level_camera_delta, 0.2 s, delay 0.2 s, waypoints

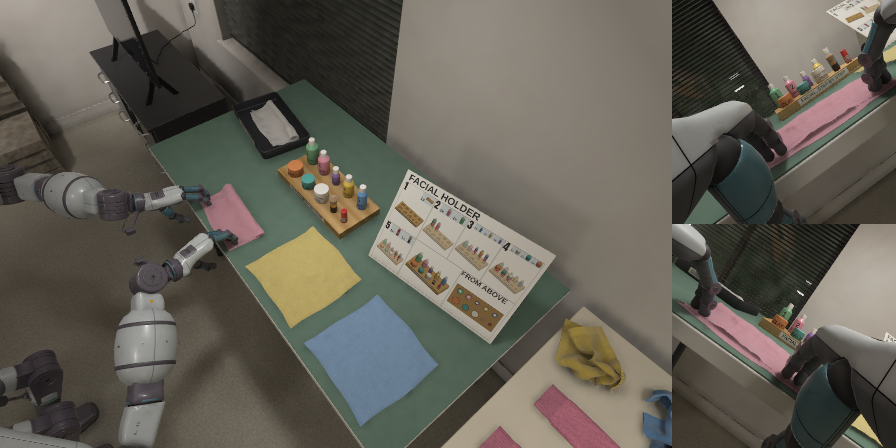R -374 1063 694, 36 85 38, 58 -52 63, 80, tips 21 10 153, 29 110 154, 6 111 155. L -488 1063 868, 46 85 25, -76 52 -39, 80, tips 21 -10 153, 30 -108 154, 6 -111 155. Base. Camera 1054, -1 80 60, 100 1 0

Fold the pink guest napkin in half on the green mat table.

R497508499499500502483t500500500i501491500m500485498 L498508498499499503484t500500500i500506500m500515499 B500500500
